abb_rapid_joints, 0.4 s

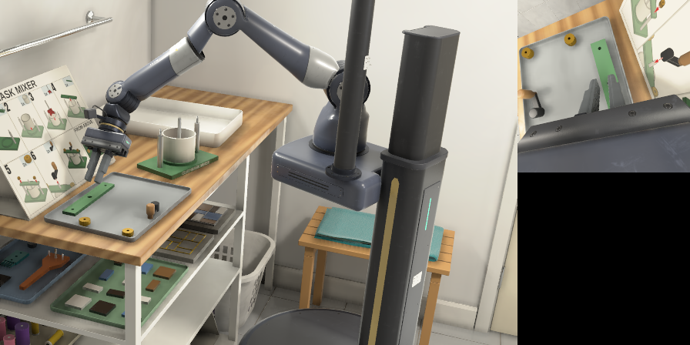R joints -45 68 59 -127 -48 -101, 421 541 62, -22 60 -76, 94 35 1, 17. Torso joints 538. Base. Camera -926 1540 769, 59 -72 -38, -76 -65 7
MoveAbsJ [-44.6,67.5,59.4,-127.4,-47.7,-101.1], vmax, fine, tool0;
g_MoveTo 16.7;
Set_torso [538.2];
Set_base [0.0,0.0,0.0];

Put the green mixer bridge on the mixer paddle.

MoveAbsJ [-45.6,69.4,57.2,-127.8,-49.0,-101.9], vmax, fine, tool0;
Set_base [0.3,-0.1,0.0];
